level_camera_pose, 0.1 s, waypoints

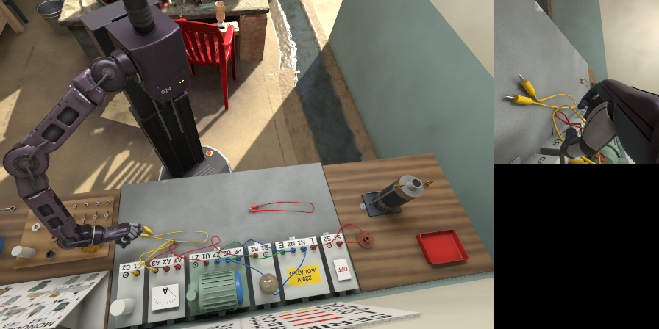R -376 930 158, 49 80 -35, 73 -15 67, 20, tips 14 17 90, 14 62 91, 6 36 62, -8 34 55, -18 33 50. Base. Camera 1026, 3 89 46, 100 -3 0
R406733290549580465573485567020t500500500i500500500m500500500r500500500l500500500 B500500500

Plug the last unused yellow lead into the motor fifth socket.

R410742299526596489564491577020t500499500r500500499
